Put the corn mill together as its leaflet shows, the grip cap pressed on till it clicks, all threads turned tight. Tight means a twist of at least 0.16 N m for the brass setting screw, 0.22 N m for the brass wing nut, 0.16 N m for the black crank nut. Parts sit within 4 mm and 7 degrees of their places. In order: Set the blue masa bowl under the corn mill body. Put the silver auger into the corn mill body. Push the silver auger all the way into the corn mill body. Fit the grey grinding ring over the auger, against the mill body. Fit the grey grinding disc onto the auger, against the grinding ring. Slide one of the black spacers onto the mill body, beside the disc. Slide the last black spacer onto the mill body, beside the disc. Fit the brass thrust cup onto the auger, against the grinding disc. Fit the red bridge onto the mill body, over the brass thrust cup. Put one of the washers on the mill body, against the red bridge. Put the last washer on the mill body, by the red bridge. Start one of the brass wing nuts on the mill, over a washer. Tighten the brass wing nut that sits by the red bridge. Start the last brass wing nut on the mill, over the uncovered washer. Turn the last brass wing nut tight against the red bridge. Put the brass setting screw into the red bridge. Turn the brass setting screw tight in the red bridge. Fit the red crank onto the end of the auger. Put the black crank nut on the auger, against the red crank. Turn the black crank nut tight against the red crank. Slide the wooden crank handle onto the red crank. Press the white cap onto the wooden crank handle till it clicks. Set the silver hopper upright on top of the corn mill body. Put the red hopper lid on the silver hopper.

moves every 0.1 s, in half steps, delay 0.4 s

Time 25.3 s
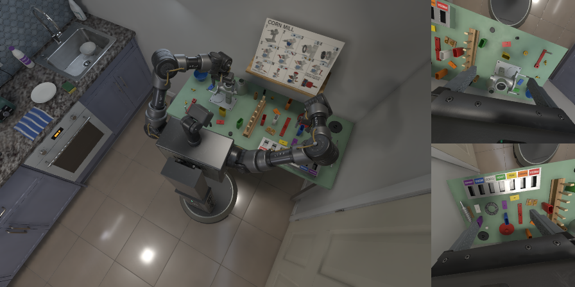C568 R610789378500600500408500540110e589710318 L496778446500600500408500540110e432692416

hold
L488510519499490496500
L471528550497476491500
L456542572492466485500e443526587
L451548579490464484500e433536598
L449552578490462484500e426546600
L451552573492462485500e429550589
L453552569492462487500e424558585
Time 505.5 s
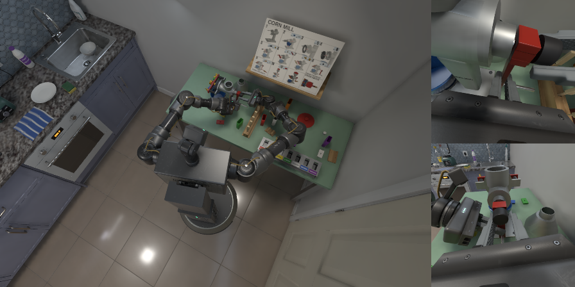C568 R527837472419531550547483587035e597793376 L522855475540556572588500452009e438784429

R494512487
R499520496
R501528498
R500528500
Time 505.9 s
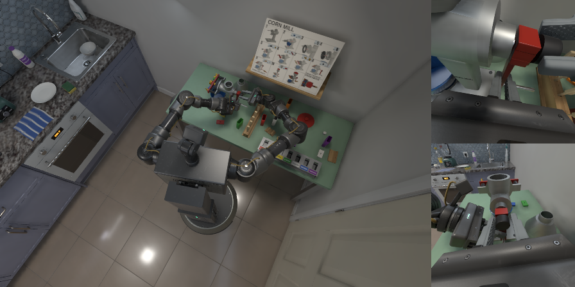C568 R526832471419531550547483587035e598791375 L522855475540556572588500452009e438784429

R502518507
R505506512
R503490509
R501480503
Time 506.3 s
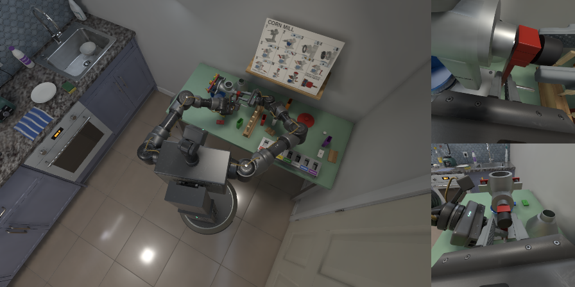C568 R526835470419530551547482586035e598792375 L522855475540556572588500452009e438784429

R499474497
R497474495
R495484490
R490496484
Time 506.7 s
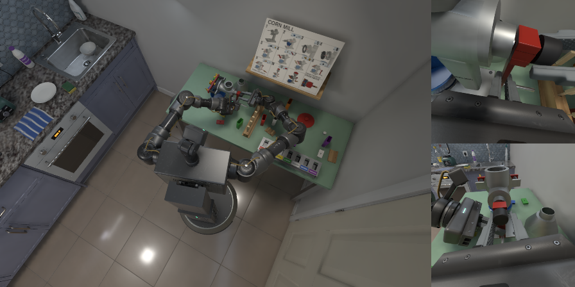C568 R527837472419531550547483587035e597793376 L522855475540556572588500452009e438784429

R494512487
R497520497
R498528499
R500526500
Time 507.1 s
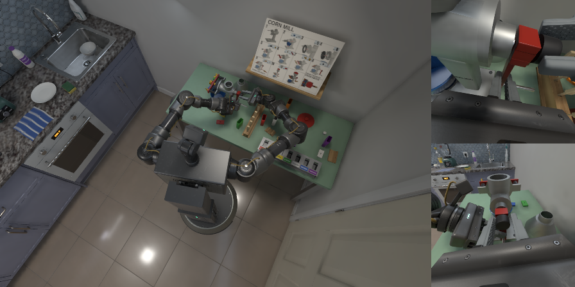C568 R526832471419531550547483586035e598791375 L522855475540556572588500452009e438784429

R502518507
R505506512
R503488509
R501478503
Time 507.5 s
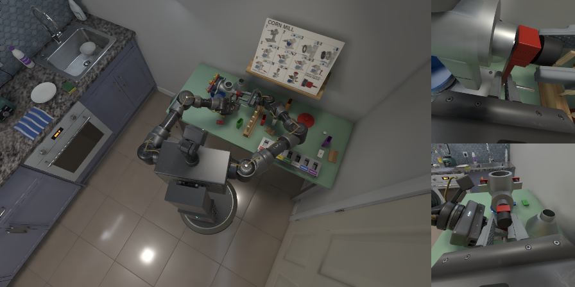C568 R526834470419530551548482586035e598793375 L522855475540556572588500452009e438784429

R499474497
R497474497
R496482494
R494492492
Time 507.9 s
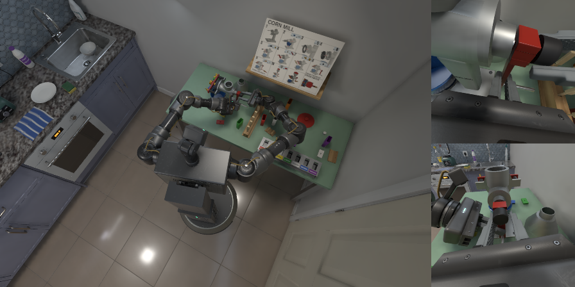C568 R527837472419531550547483587035e597793376 L522855475540556572588500452009e438784429

hold
hold
hold
R498500493
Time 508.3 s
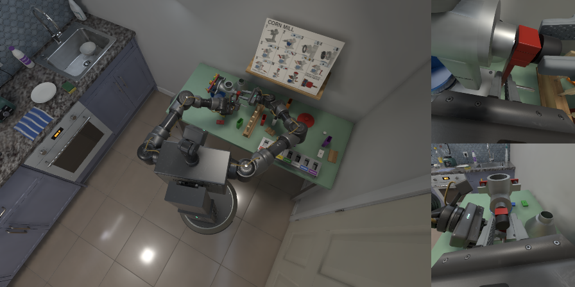C568 R526832471419531550547483587034e598791375 L522855475540556572588500452009e438784429

R495502490e503494497
R496512492
R497522497
R498530499
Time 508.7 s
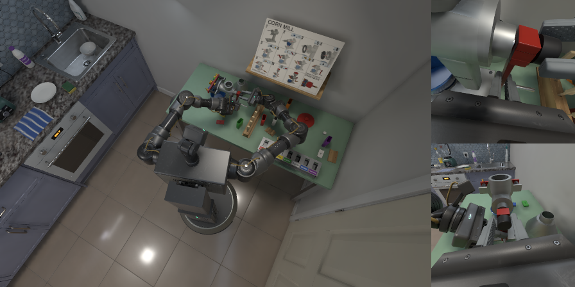C568 R526832471419531550547483587035e598791375 L522855475540556572588500452009e438784429

R500528500
R502518507
R506506513
R505488510
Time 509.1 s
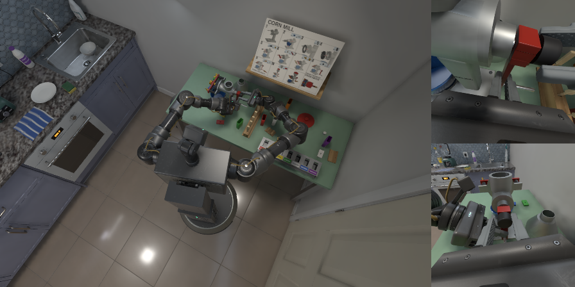C568 R526834470419530551548482586036e598791374 L522855475540556572588500452009e438784429

R501478503
R497470497
R497472497
R493482489
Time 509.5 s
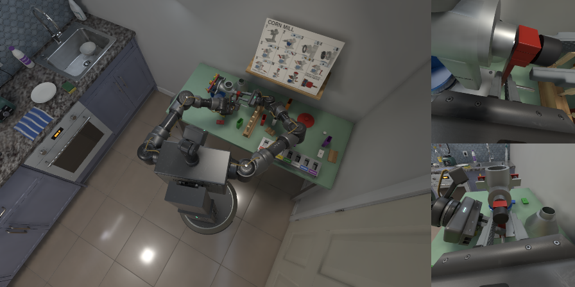C568 R527837472419531550547483587035e597793376 L522855475540556572588500452009e438784429

R490496484
R492512487
R497522495
R499530497
